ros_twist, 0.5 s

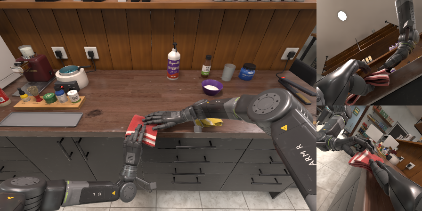R 567 -22 876, 3 35 -94, 10 93 35, 30, tips 56 104 74, 27 143 97, 4 153 101, -18 146 95, -40 123 85. L 515 69 915, 97 -20 -12, -11 2 -99, 39, tips 15 -35 125, 24 -89 125, 6 -89 125, -10 -41 66, -21 -39 60. Base. Head 0 39. Camera 84 0 1444, 77 0 -64, 0 -100 0

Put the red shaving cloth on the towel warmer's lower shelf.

right_twist: {linear: {x: 0.000, y: 0.000, z: 0.000}, angular: {x: 0.00, y: 0.00, z: 0.00}}
right_gripper: {position: 0.028}
right_thumb: {thumb_x: 0.000, thumb_y: 0.000, thumb_z: 0.000}
right_index: {index_x: 0.000, index_y: 0.000, index_z: 0.000}
right_middle: {middle_x: 0.000, middle_y: 0.000, middle_z: 0.000}
right_ring: {ring_x: 0.000, ring_y: 0.001, ring_z: 0.001}
right_little: {little_x: 0.000, little_y: 0.000, little_z: 0.000}
left_twist: {linear: {x: 0.000, y: 0.000, z: 0.000}, angular: {x: 0.00, y: 0.00, z: 0.00}}
left_gripper: {position: 0.023}
left_thumb: {thumb_x: 0.000, thumb_y: -0.014, thumb_z: 0.000}
left_index: {index_x: 0.000, index_y: 0.016, index_z: 0.000}
left_middle: {middle_x: 0.000, middle_y: 0.016, middle_z: 0.000}
left_ring: {ring_x: 0.000, ring_y: 0.000, ring_z: 0.000}
left_little: {little_x: 0.000, little_y: 0.000, little_z: 0.000}
cmd_vel: {linear: {x: 0.000, y: 0.000}, angular: {z: 0.000}}
head: {pan: 0.00, tilt: 0.00}
